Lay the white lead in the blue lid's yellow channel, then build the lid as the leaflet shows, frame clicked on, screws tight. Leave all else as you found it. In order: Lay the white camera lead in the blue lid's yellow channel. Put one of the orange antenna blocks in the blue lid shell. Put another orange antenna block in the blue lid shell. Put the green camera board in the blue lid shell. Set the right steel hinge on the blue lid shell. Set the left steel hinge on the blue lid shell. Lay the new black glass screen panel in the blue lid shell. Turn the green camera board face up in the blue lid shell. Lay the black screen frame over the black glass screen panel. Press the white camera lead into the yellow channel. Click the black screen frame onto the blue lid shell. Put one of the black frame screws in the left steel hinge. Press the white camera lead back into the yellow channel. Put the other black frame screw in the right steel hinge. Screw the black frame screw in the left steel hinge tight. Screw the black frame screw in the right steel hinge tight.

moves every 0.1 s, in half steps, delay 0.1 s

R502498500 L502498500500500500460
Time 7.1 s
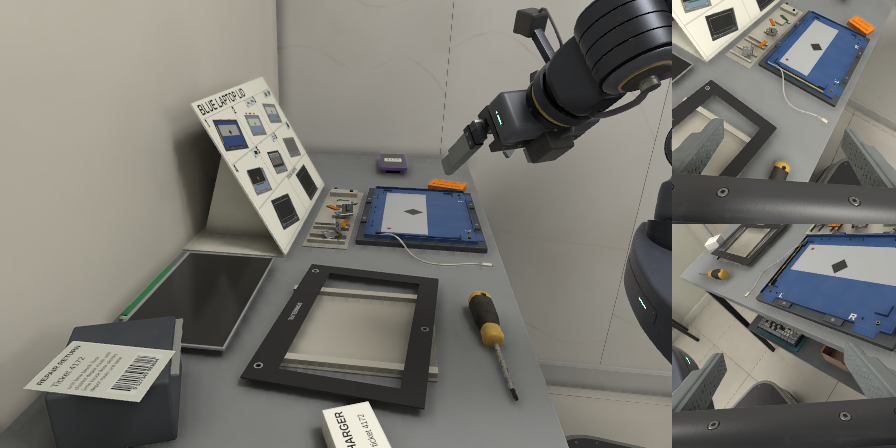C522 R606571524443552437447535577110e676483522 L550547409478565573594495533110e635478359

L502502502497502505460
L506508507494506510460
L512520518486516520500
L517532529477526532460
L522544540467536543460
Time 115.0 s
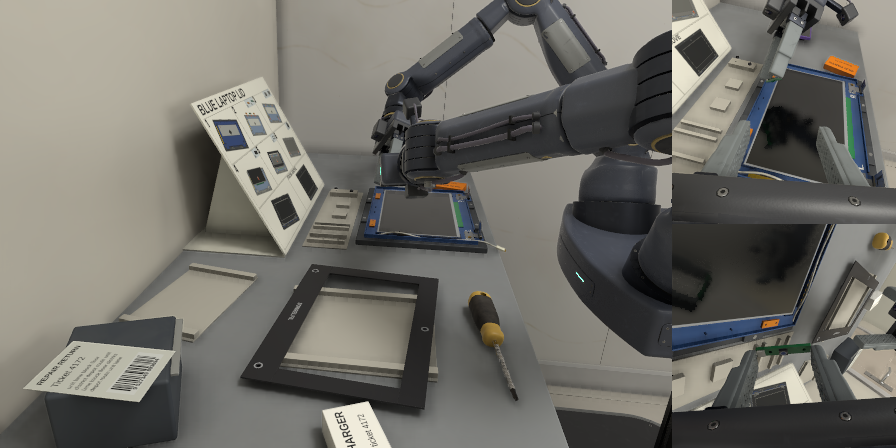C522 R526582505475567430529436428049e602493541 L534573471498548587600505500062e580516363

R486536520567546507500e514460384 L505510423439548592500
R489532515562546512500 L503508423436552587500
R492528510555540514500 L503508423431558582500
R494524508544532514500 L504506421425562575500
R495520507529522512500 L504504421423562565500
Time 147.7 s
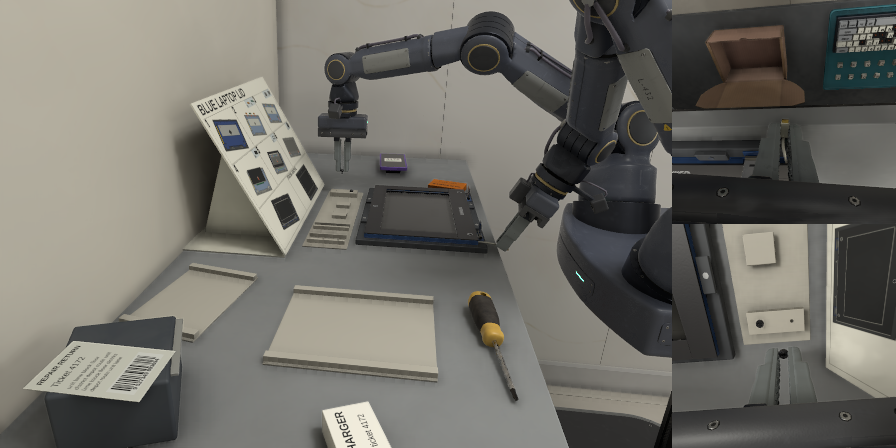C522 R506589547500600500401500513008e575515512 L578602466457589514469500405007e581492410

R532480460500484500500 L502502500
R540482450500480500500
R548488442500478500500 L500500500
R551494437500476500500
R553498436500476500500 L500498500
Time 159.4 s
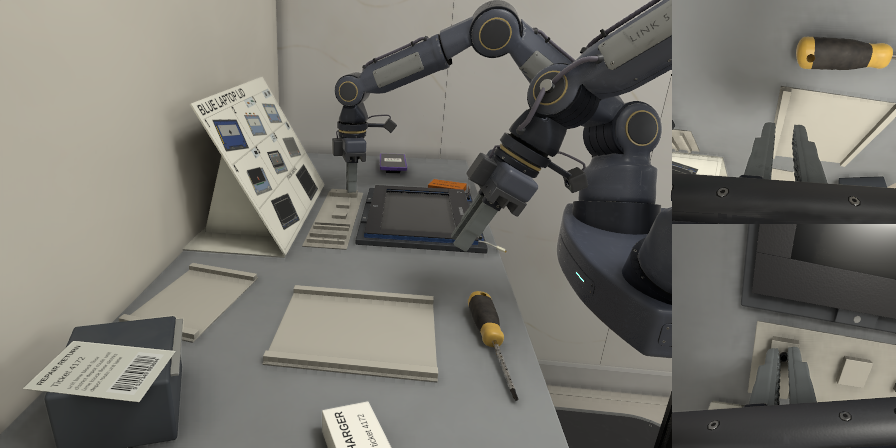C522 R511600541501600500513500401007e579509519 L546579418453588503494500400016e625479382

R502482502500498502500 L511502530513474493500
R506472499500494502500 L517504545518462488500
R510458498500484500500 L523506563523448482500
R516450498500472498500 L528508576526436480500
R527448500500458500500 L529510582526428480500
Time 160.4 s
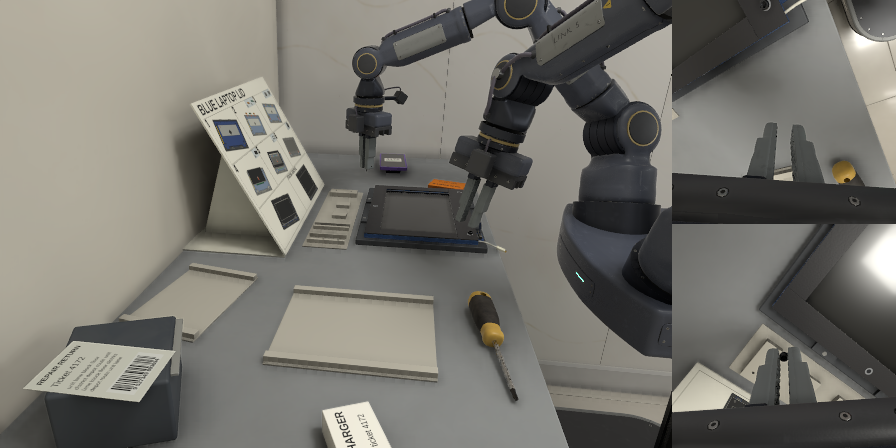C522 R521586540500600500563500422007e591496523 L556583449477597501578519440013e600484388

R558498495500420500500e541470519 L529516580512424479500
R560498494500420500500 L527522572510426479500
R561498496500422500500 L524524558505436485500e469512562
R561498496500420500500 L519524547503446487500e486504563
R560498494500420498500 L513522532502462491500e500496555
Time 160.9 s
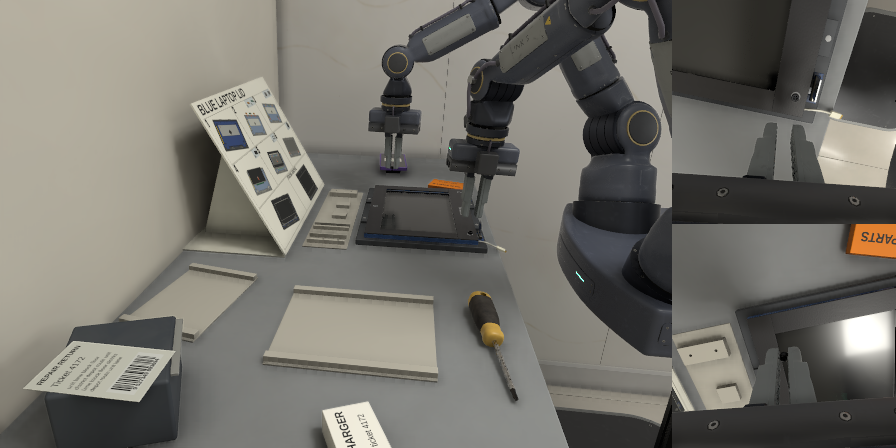C522 R536585538500600500598500481007e604487529 L563588468495600500600505502013e587488404

R560498494500420498500 L506516519501474494500e506494542
R558500495500422500500 L504510507e508494527
R558500495500422500500 L500502502502496500500e507496513
R558498493500422500500
R560498492500420500500 L502498498
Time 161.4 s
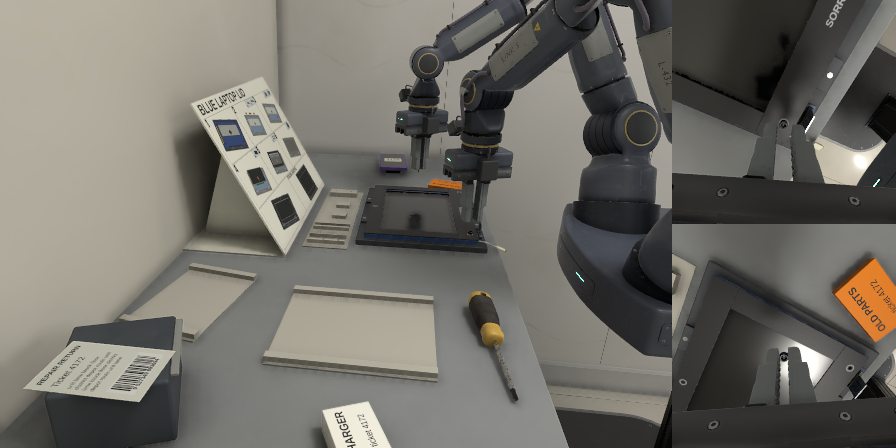C522 R551585537500600500587500550007e616483535 L565592473500600500597500522013e588487414

R560498494500420500500
R558500495500422500500
R554504496500422500500
R548506495500426500500
R534508496500446500500
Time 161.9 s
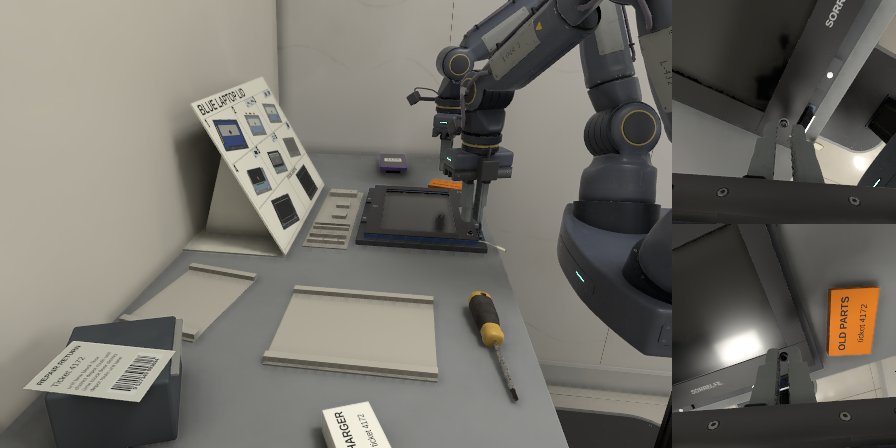C522 R566586536500600500533500594007e629480540 L565591473500600500597500522013e589486414

R524510497500462500500
R518510496500472498500e507508521
R516510496500474498500e507516541
R516514498500478500500e507520550
R514520499500480500500e502518545
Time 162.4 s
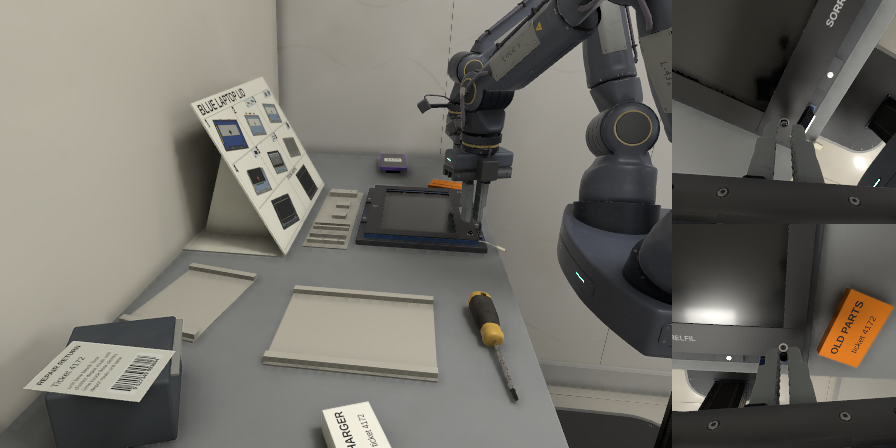C522 R572588535501600500497500600007e633481545 L565592473500600500597500522013e589487414

R509520496500486500500e495516532
R507518496e492512520
R503512497
R502508498
R502502498
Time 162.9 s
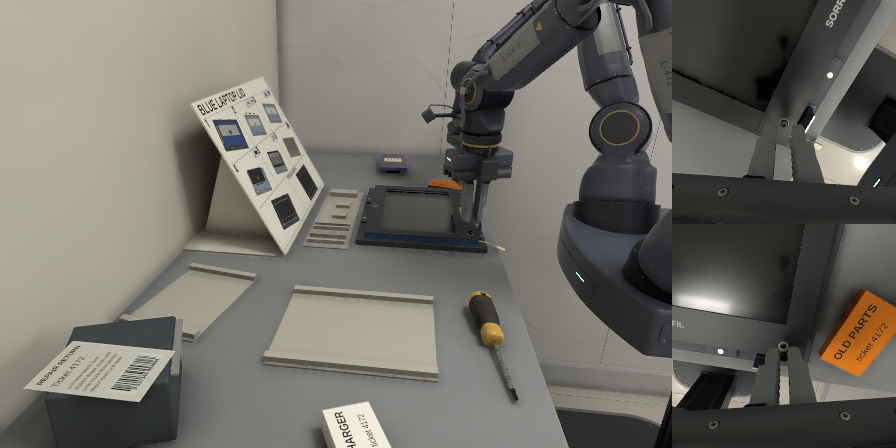C522 R574593535501600500488500599007e632485552 L565591473500600500597500522013e589487414

hold
hold
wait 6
R502500498 L501500496
hold
R502498498
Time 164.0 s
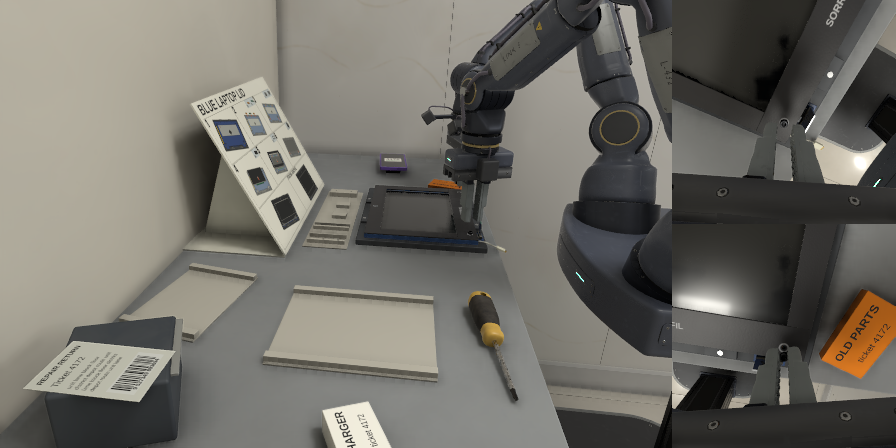C522 R574594535501600500488500599007e631485552 L565592472500600500597500522013e589487413

R502498498
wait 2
R502500498 L502506500
R502504498 L502512498e499500515
R500508500 L502520498e500500518
R500510500 L502524500e499502521
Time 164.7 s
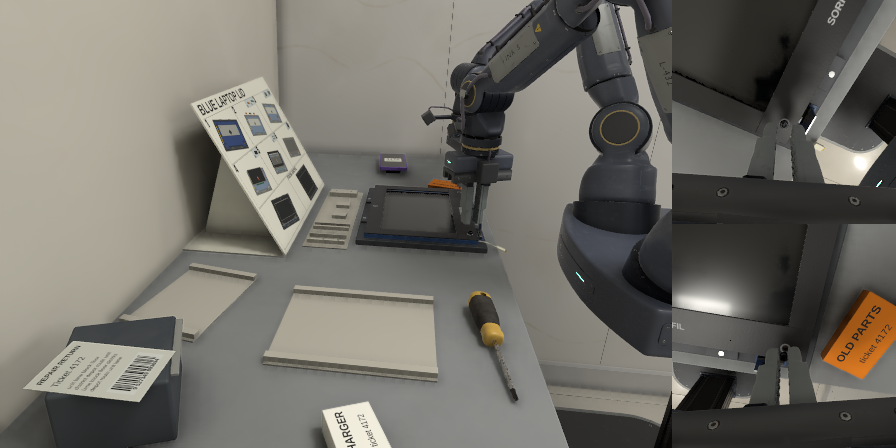C522 R574594534501600500488500599007e631485552 L565593472500600500597500522013e588487414

R500508500 L504522499e498504519
R502504500 L503514497500500500487e502500516
R504502499 Le505498513
R504502499 L502502498
R502504498
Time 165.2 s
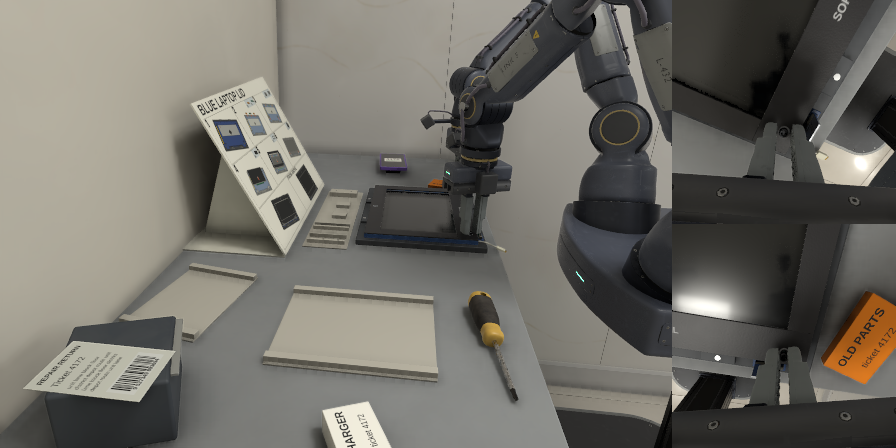C522 R574596535501600500488500599007e630486553 L565598472500600500597500522013e589486419

R502504498
R502504498
R502504498
hold
hold
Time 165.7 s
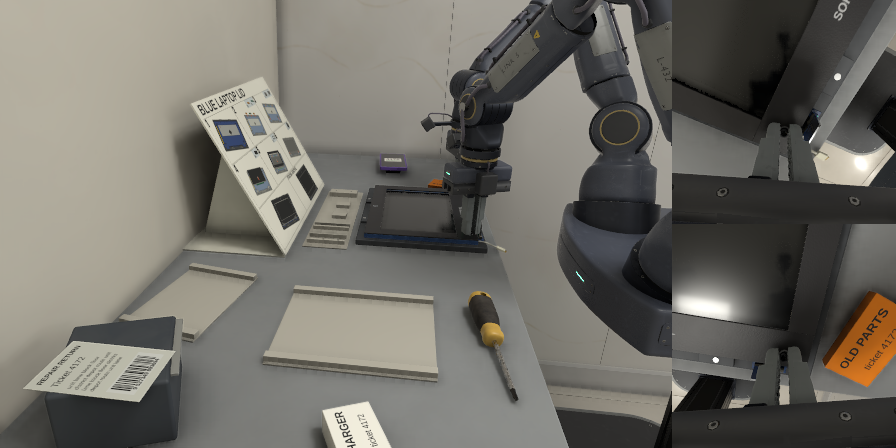C522 R574598535501600500488500599007e629486553 L565598472500600500597500522007e589486419

R502500498500524502500 L502500500500522500500e506498509
R500500498500550502500 L502500500500550500500
R500500498498580502500 L502500500500582500500
R500500498498602502500 L502500500500604500500
R500500498500616500500 L502500500500616500500
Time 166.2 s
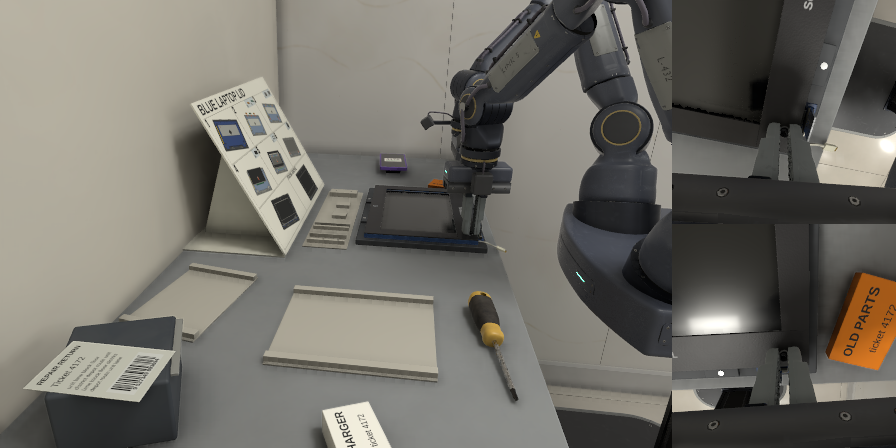C522 R574598535500600500519500598007e629486552 L565598472500600500600500491007e589487419

R500500498500618500500 L502500500500618500500
R500500498500620500500 L502500500500618500500
R502500498500618500500 L502500500500616500500e470522476
R502500498500616500500 L502500500500616500500
R502500498500616500500 L502500500500616500500
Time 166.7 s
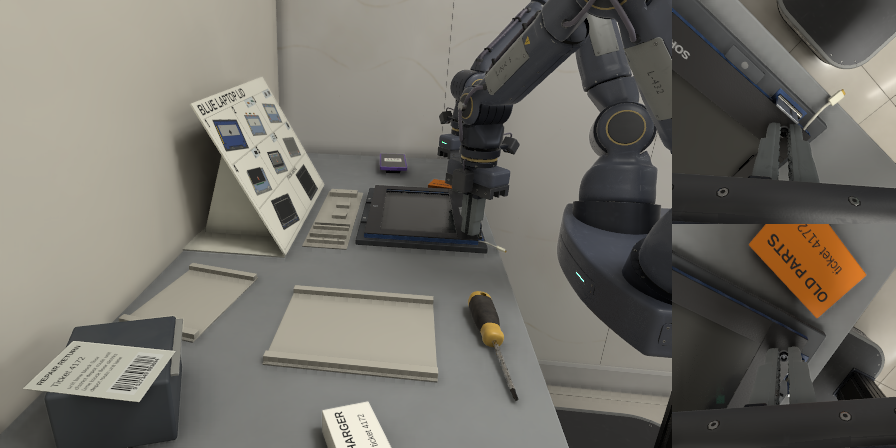C522 R574598535500600500594500534007e628484548 L565598472500600500543500410007e583491413

R502500498500618502500 L502500500500618498500
R502500498498618500500 L502500500500618498500e470528476
R502500498498618500500 L502500500500618500500
R502500498500618500500 L502500500500618500500
R502500498500614500500 L502500500500616500500
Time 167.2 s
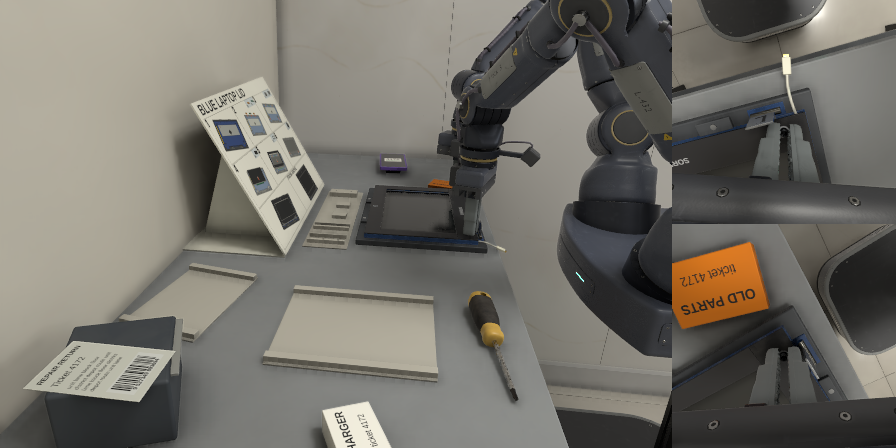C522 R574598535500600500577500436007e628482545 L565598472500600500443500418007e576497407

R502500498498614500500 L502500498500616500500e473530480
R502500498498618500500 L502500498500618500500
R502500498500618500500 L502500498500618500500
R502500498500616500500 L502500498500616500500e476534483
R502500498498618500500 L502500498500618500500
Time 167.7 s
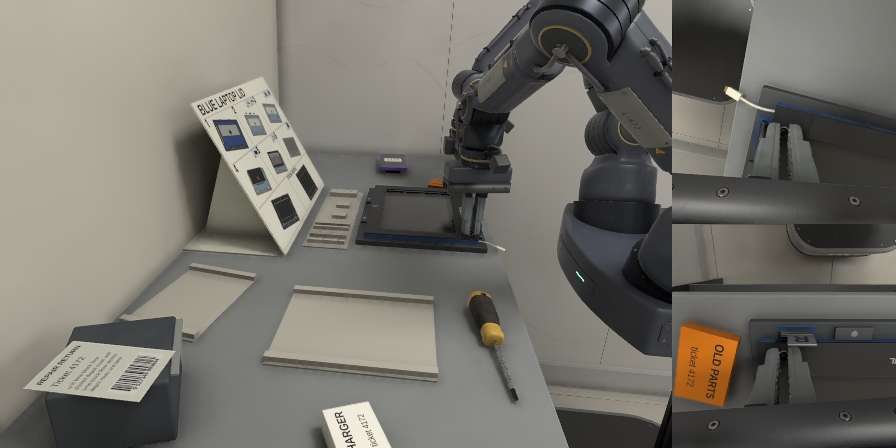C522 R574598535499600500485500401008e627481541 L565598472500600500400500507007e570504403

R502500498498616500500 L502500498500616500500
R502500498498618500500 L502500498500618500500e478536486
R502500498500616500500 L502500498500618500500
R502500498500614500500 L502500498500616500500
R502500498498616500500 L502500498500616500500e481536490
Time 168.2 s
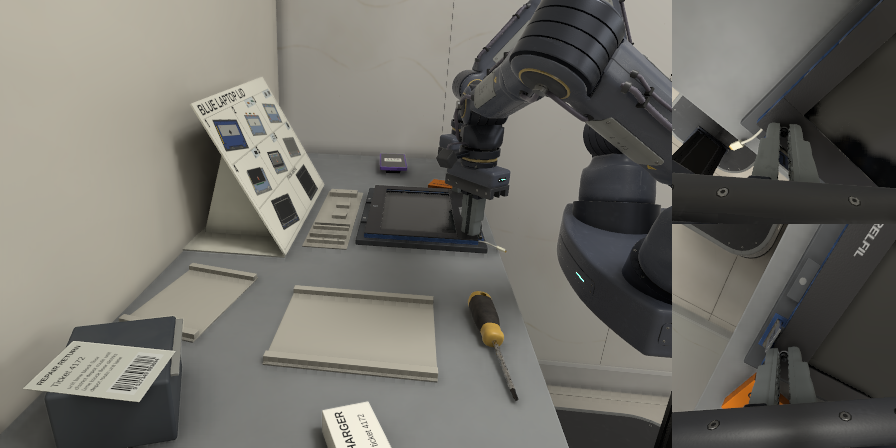C522 R574598535500600500407500463008e626480537 L565598472500600500457500590008e564513399

R502500498498614500500 L502500500500616500500
R502500498500592500500 L502500500500594500500
R500500498500568500505 L502500500500568500510
R500498498500538500500 L500498498500538500505
hold
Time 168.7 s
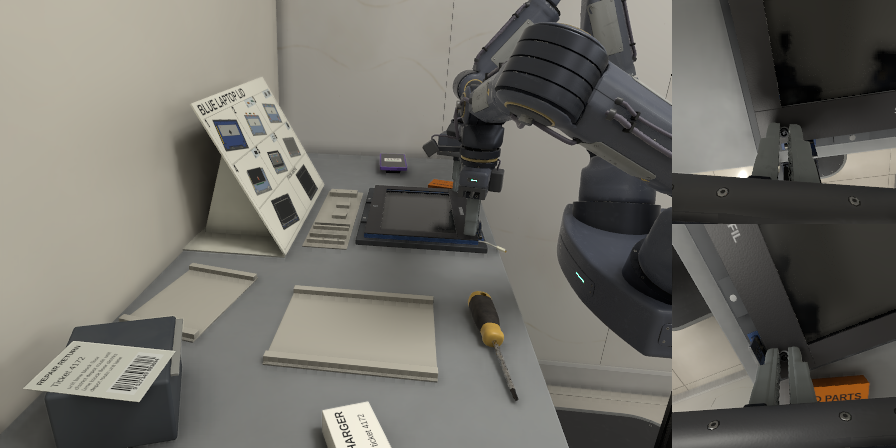C522 R574598535500600500412500548008e624479532 L565598472500600500542500591008e561519397

R500498500
hold
hold
hold
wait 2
R502492500500478502500 L502492500500476500500e501496496
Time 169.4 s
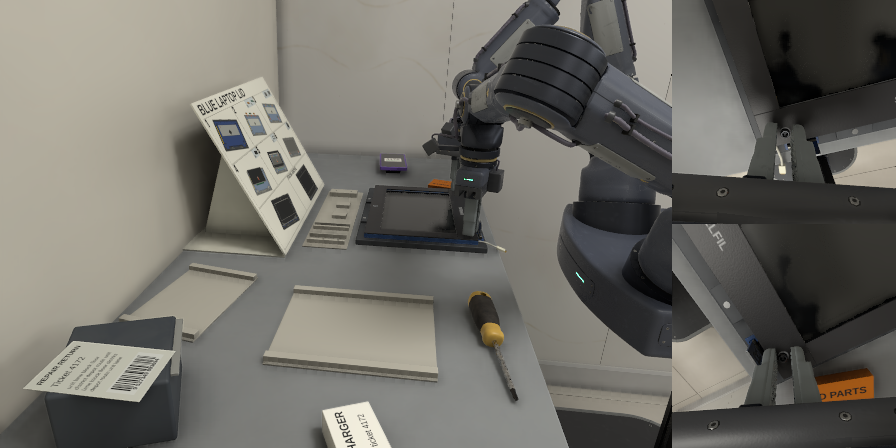C522 R574598535500600500415500553013e624479532 L565598472500600500547500588013e560520397

R500484502500450502500 L500484500502450500500e508486498
R502476502500420500500 L500476500500420500500e516470500
R502474500500398500500 L502476500500396500500e522460505
R502482500500386500500 L502482500500384500500e525458509
R502492500500382500500 L502492500500380500500e523462511
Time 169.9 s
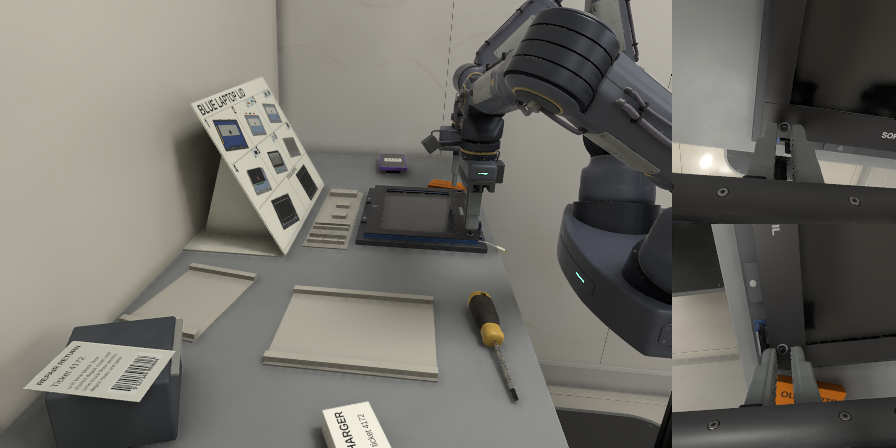C522 R574594535499600500400499505013e629479535 L565594472500600500498500600013e563514397

R502500500500384500500 L502500500500382500500e521468512
R502500498500382500500 L502500500500382500500
R502500500502382500500 L502498500500384500500
R502498500502382500500 L500498500500380500500e522468515
R502498500500382500500 L502498500500380500500
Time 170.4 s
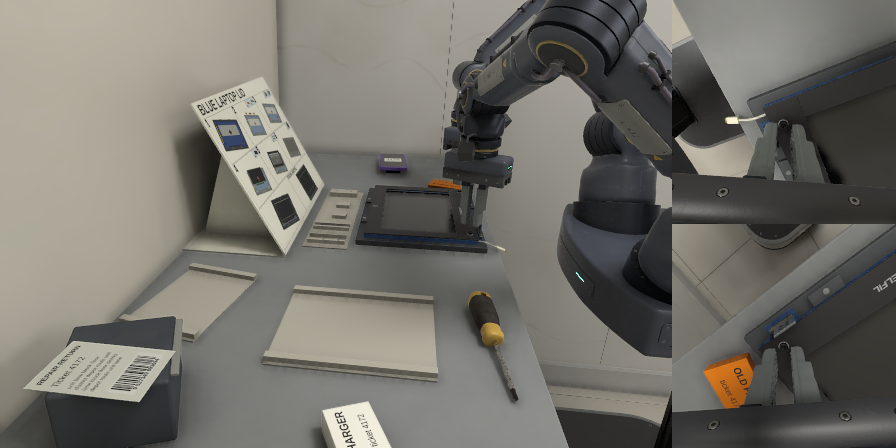C522 R574593535500600500445500417013e630480539 L565593472500600500412500548013e570505400

R502498498500382500500 L502498500500380500500
R502500500500384502500 L502498500500384500500
R502500500500382502500 L502500498500382500500e522476515
R502498500500382500500 L502500498500382500500
R500498498502384500500 L502500500500384500500
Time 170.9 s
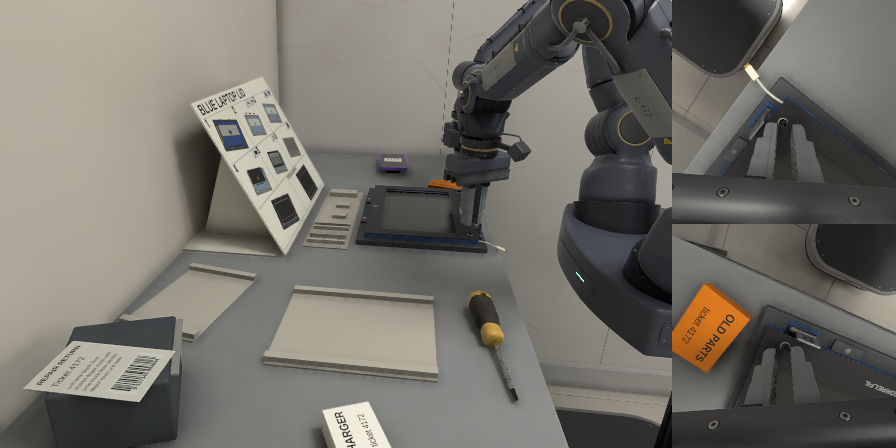C522 R574593535499600500544500410013e631481542 L565593472500600500415500448013e576497404

R500498498502384502500 L502498500500384500500
R502498498500382502500 L502498500502382500500e522480517
R502498500500382500500 L502498500502382500500
R502500500502386500500 L502498498500384500500
R502500500500384500500 L500498500500382500500
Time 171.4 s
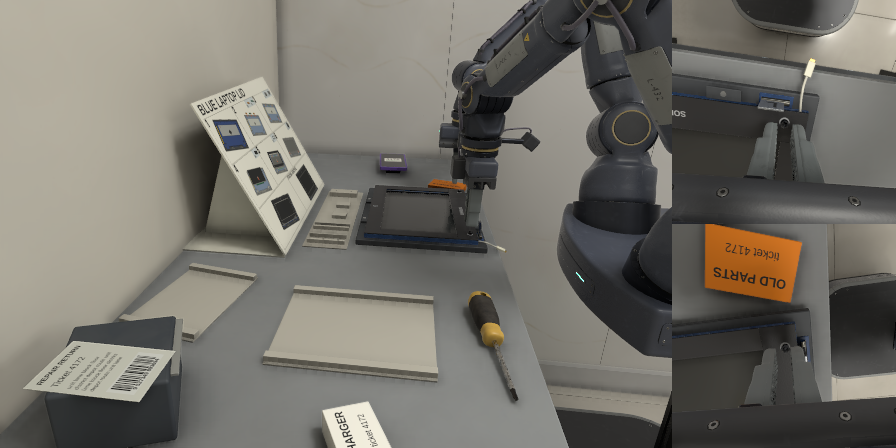C522 R574593535500600500600500493013e631482545 L565593472500600500502500400013e582491409

R502498500500384500500 L502498500500384500500e521484520
R502498500500384502500 L502500500500384500500
R502502498500382502500 L502502498500382500500
R502516498500384500500 L502514498500384500500
R502528498502388500500 L502528498500388500500
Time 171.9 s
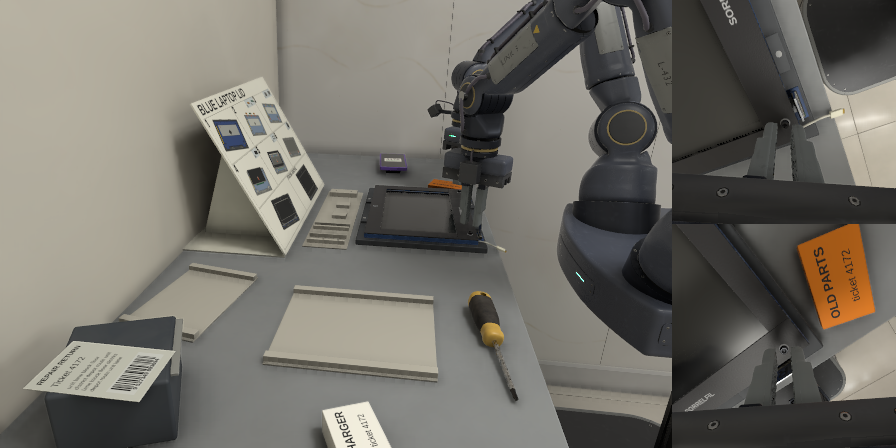C522 R574593535499600500557501582013e632483547 L565593472500600500588500452013e589487415

R502524500500406500500 L502526500500406500500
R502510500500432502487 L502512500500432500487e517494529
R503502497500462502500 L504502499500462502500e519492520
L504498499500486502500
R502498498500498500500
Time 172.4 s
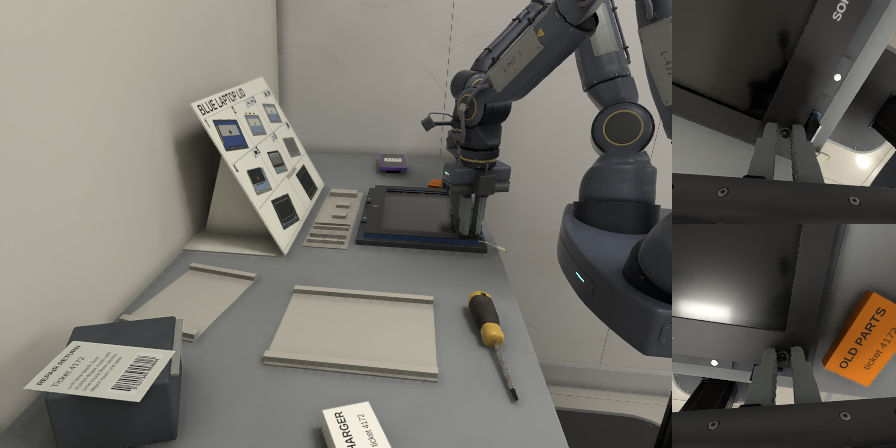C522 R574598535499600500489500599013e629485550 L565598472500600500598500522013e593485423

hold
hold
R502498500500504500500 L503498497500506500500e503498505
R500498500500524500500 L503498497500524500500e503498503
R500498500500548500500 L503498497500548500500
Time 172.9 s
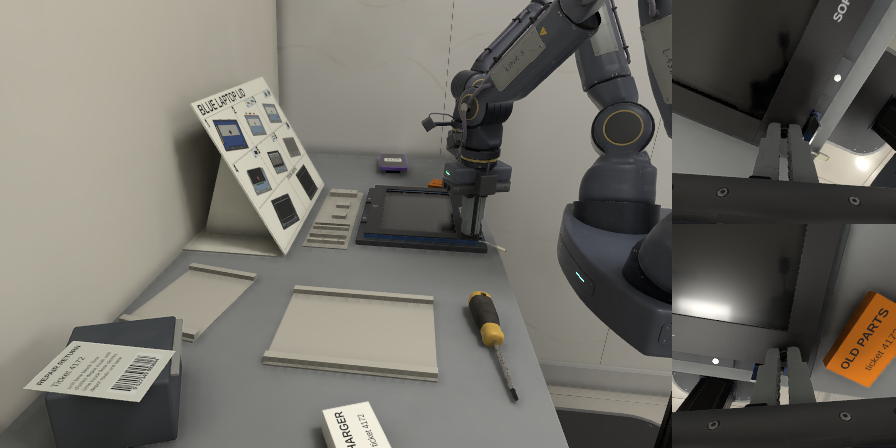C522 R574598535500600500490500599007e629485550 L565598472500600500598500520007e593484423

R500498500500580500500 L503500497500580500500
R502498500500604500500 L503500497500604500500
R502498500500618500500 L502500498500616500500
R502498500500618500500 L502498498500618500500
R502498500500616500500 L502498498500616500500
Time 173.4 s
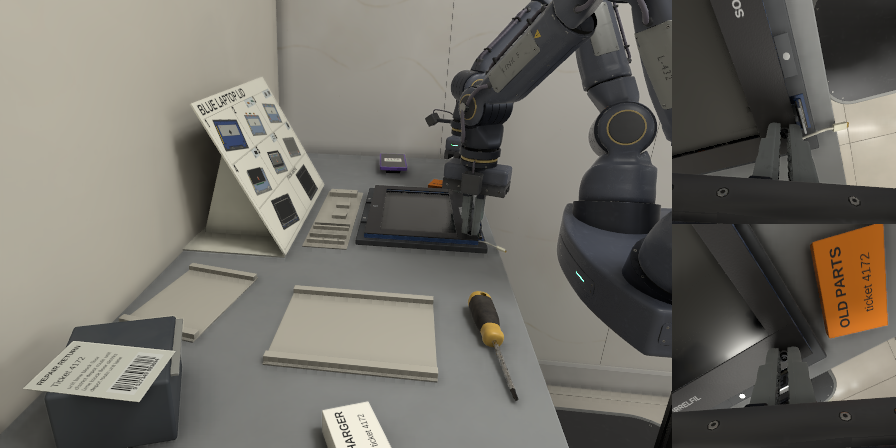C522 R574598535500600500565501576007e628484548 L565598472500600501583500444007e590486420

R502498500500618500500 L502498498500618500500e469518474
R502498500500618500500 L502498498500618502500
R502498500500616500500 L502498498500618502500
R502498500500614500500 L500498500500616502500
R502498500500616500500 L500498500500616500500e472526476
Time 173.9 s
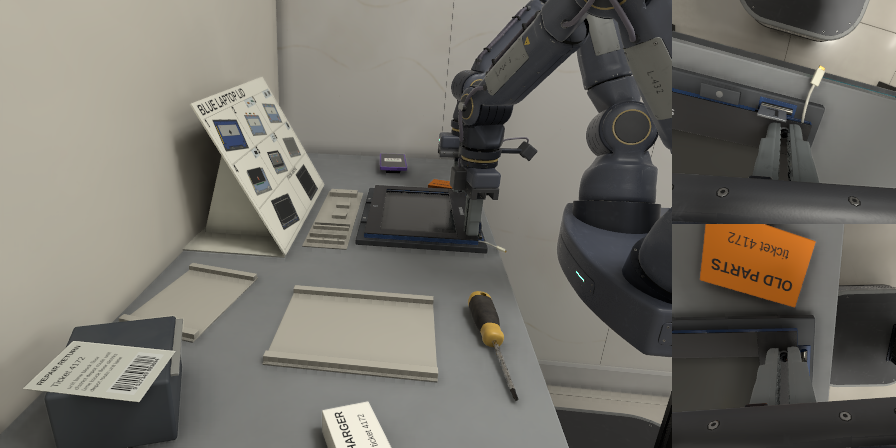C522 R574598535499600500598501483007e627482544 L565598472500600500492500400007e583490413

R502498500500616500500 L500498500500616500500
R502498500500616500500 L500498500500616502500
R502498500498618500500 L500498500500618502500
R502498500498618500500 L500498500500618502500e470528478
R502498500500618500500 L500498500500618500500
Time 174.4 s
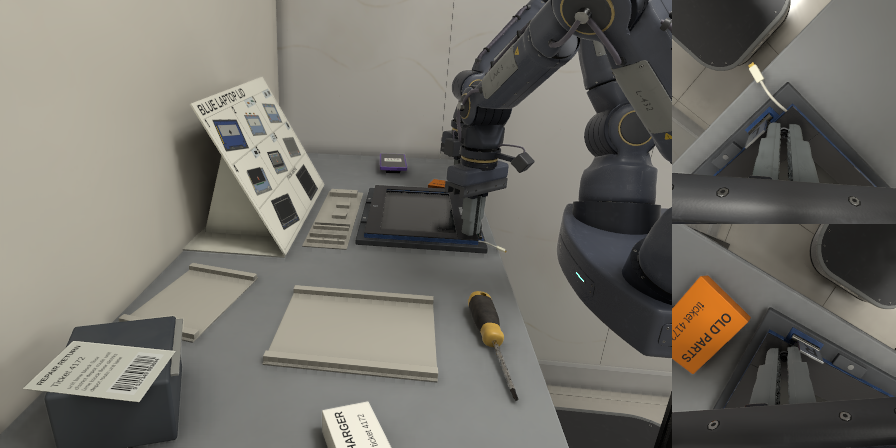C522 R574598535499600500535500406007e627481541 L565598472500600500410500456007e577496408

R502498500500616500500 L502498502500616500500
R500498500500616500500 L502498502500616500500
R500498500498616500500 L502498502502618500500
R500498500498618500500 L502498502502620500500e475536479
R500498500500618500500 L502498502502618500500
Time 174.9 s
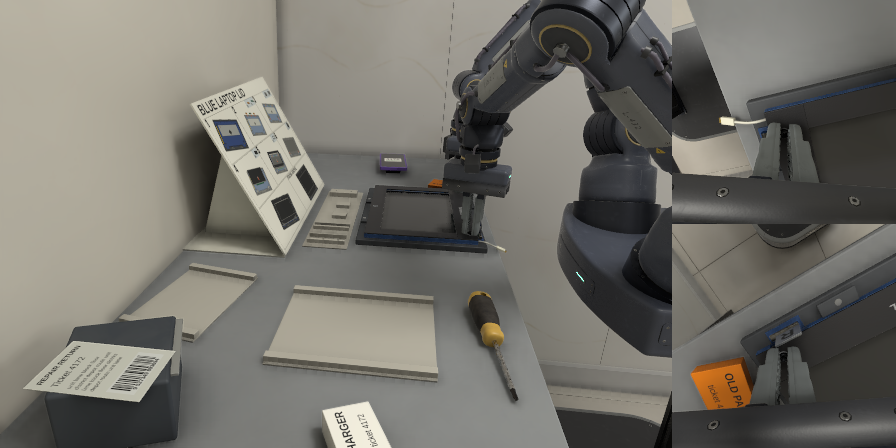C522 R574598535500600500438499422007e625480537 L565598472500600500417500555007e570503403

R502498500500616500500 L502498502500616500500
R502498500500616500500 L504498501500616500500
R502498500500618500500 L504498499500618500500e478536485
R502498500500612500500 L504498499502612500500
R502498500500594502500 L504498499502596500500
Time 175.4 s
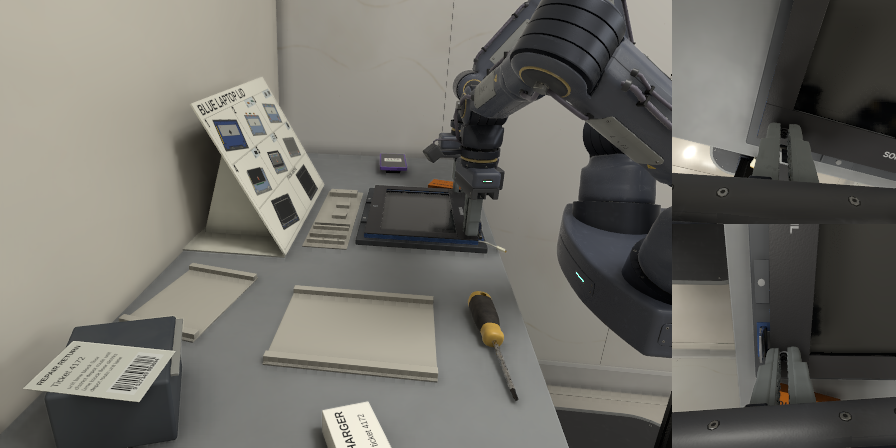C522 R574598535500600500401500513007e624479531 L565598472500600500504500600007e565511399

R500496500500570502510 L504498499500570500510
R500496500500538500506 L502498500500538500506
hold
R500498500
hold
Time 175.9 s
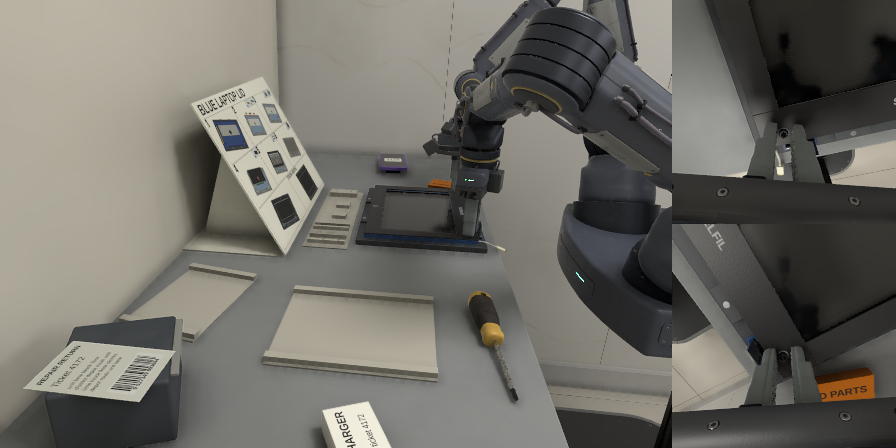C522 R574598535500600500415500553013e623478527 L565598472500600500546500589013e562516398

hold
hold
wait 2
R502490500500478500500 L502492498500478500500
R504482501500450500500 L500484498498452500500e508486500
R504476501500420500500 L500476498498420500500e515474503
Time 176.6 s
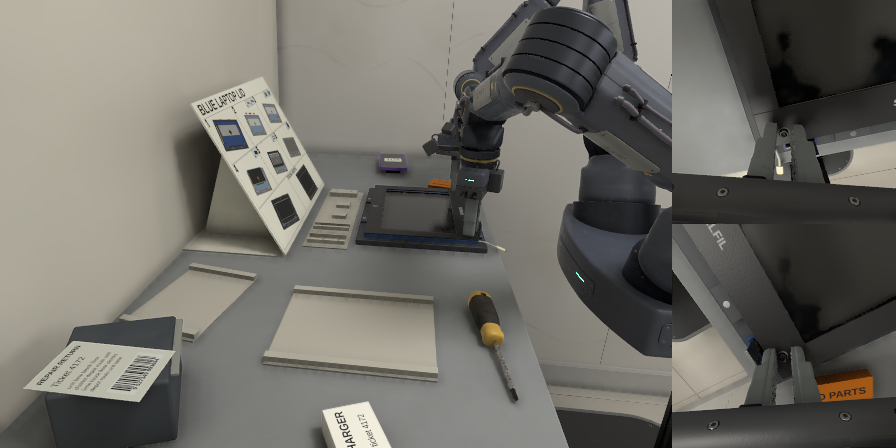C522 R574597535500600500413500549013e624478528 L565597472500600500541500591013e563515397

R502476500500398500500 L502476500500398500500
R500482500500386500500 L502482500500384500500
R502492500500382500500 L502492500500382500500
R502500500502384500500 L500498500500384500500e522470514
R502500500502384500500 L500500500500382500500
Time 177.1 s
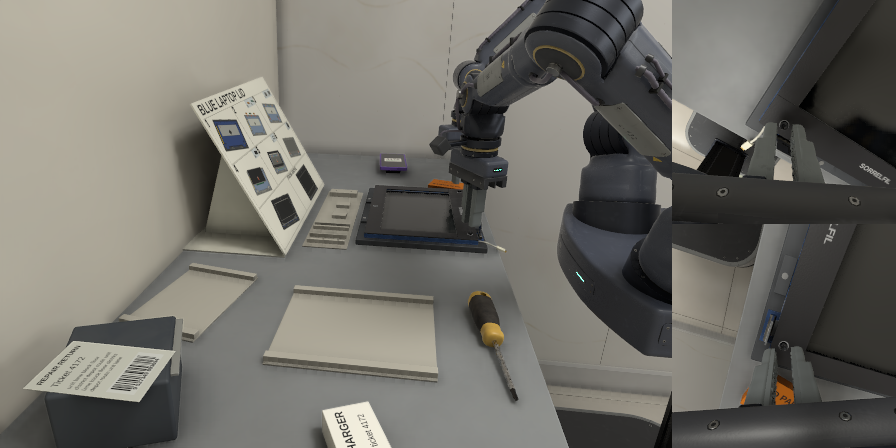C522 R574593535500600500407500464013e629478534 L565593472500600500456500590013e569506399

R502498498500382500500 L502500500500382500500
R502498500500384500500 L502498500500384500500
R502498500500384500500 L502498500500384500500e522474515
R502500500500386500500 L502498500500384500500
R502500498500384500500 L502498498500384500500
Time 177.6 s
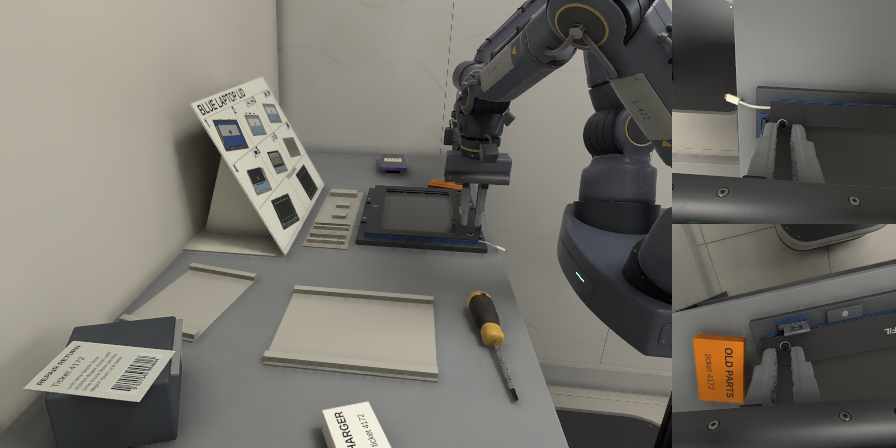C522 R574593535500600500484500401013e630479538 L565593472500600500400500507013e575498404

R502498498500382500500 L502498498500382500500
R502498498500382500500 L502498500500382500500e521480518
R502498500500384500500 L502500500500384500500
R502500500500382500500 L502500500500382500500
R502498500500382500500 L502498498500382500500
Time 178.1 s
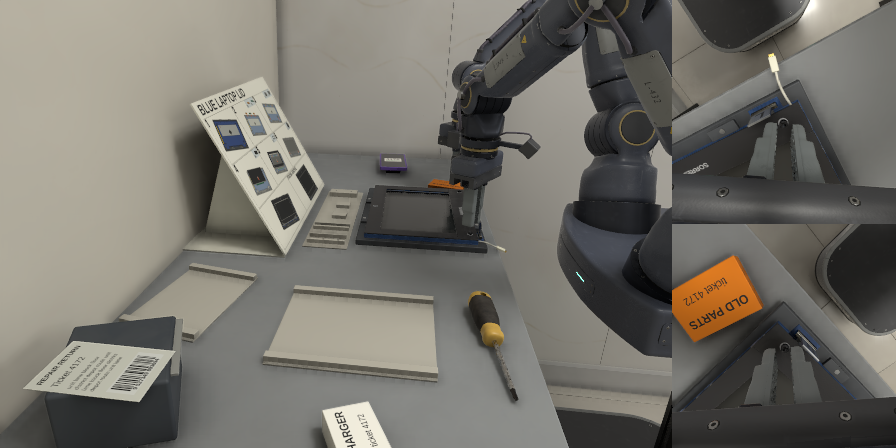C522 R574593535500600500576500435013e630480541 L565593472500600500443500418013e581492408

R502498500500384500500 L502498500500384500500
R502498500500382502500 L502498498500382500500e521484520
R502500500500382502500 L502498500500380500500
R502498498500382500500 L502500498500382500500
R502498500502382500500 L502500500500382500500
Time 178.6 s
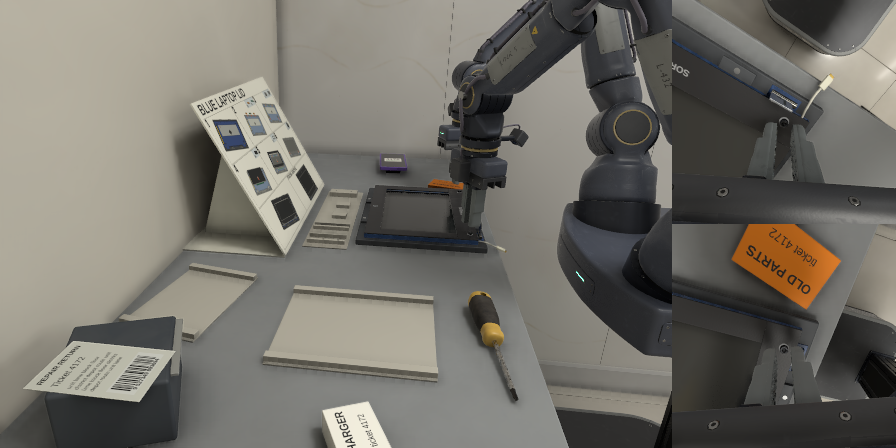C522 R574593535500600500595500533013e631481544 L565593472500600500542500409013e587487414

R500502500500382500500 L502502498500382500500
R502516500500382500500 L502514500500382500500e515494529
R502528498500386500500 L502528500500386500500e508500535
R502524498500404500500 L502526500500404500500e508500533
R502512500500430500487 L502512500498432500487e515496529
